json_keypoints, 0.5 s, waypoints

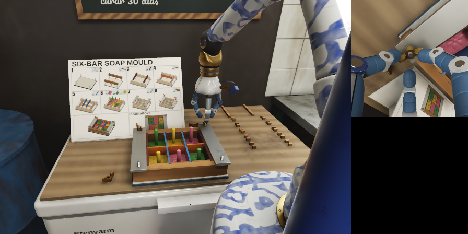R 525 102 964, 0 0 -100, -34 94 0, 27, tips 0 -22 147, 18 11 147, -18 11 147. Base. Camera -184 301 1336, 88 -11 -46, -12 -99 1
{"arm": {"points": [524.3, 102.1, 1084.0, 532.5, 79.9, 964.1, 516.6, 123.9, 964.0], "thumb": [0.0, -21.5, 146.6], "index": [18.4, 10.5, 147.0], "middle": [-18.5, 10.8, 146.8]}, "base": [0.0, 0.0, 0.000]}

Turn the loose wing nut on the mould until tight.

{"arm": {"points": [523.2, 103.4, 1083.5, 547.1, 100.9, 963.6, 500.1, 105.5, 963.4], "thumb": [0.0, -22.1, 146.6], "index": [18.3, 10.4, 147.0], "middle": [-18.6, 10.9, 146.8]}, "base": [-0.1, 0.0, 0.000]}
